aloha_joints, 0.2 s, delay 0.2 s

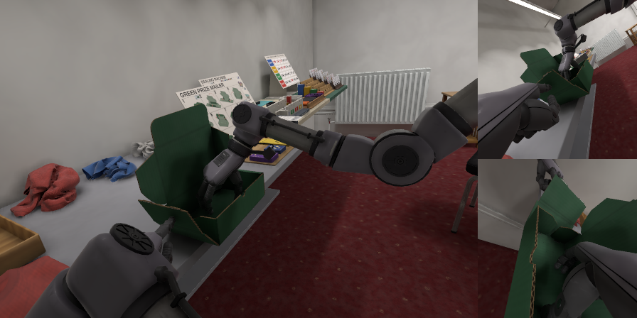R joints 39 -15 69 16 -81 -60, 647 -61 798, 14 -5 -99, 42 91 2, 66, tips 15 7 124, 24 88 125, 5 88 125, -11 41 64, -27 38 58. L joints 16 16 99 65 -69 -48, 576 198 816, 29 -37 -88, -53 70 -47, 0, tips 31 -82 89, 30 -138 103, 5 -40 64, -11 -38 59, -27 -36 54. Torso joints 366. Base. Camera 230 396 1150, 57 -74 -36, -81 -57 -11
[0.276, 0.278, 1.728, 1.133, -1.203, -0.843, 0.00, 0.031, -0.082, 0.089, 0.030, -0.138, 0.103, 0.005, -0.040, 0.064, -0.011, -0.038, 0.059, -0.027, -0.036, 0.054, 0.678, -0.261, 1.205, 0.279, -1.422, -1.039, 0.69, 0.015, 0.007, 0.124, 0.024, 0.088, 0.125, 0.005, 0.088, 0.125, -0.011, 0.041, 0.064, -0.027, 0.038, 0.058, 0.366, 0.000, 0.000, 0.000]

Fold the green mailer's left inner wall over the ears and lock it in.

[0.424, 0.098, 1.683, 0.882, -1.427, -0.792, 0.00, 0.031, -0.083, 0.089, 0.031, -0.148, 0.091, 0.005, -0.040, 0.064, -0.011, -0.038, 0.058, -0.027, -0.037, 0.054, 0.659, -0.254, 1.204, 0.298, -1.410, -1.051, 0.68, 0.015, 0.007, 0.124, 0.024, 0.088, 0.125, 0.005, 0.087, 0.125, -0.011, 0.041, 0.063, -0.027, 0.038, 0.058, 0.366, 0.000, 0.000, 0.000]
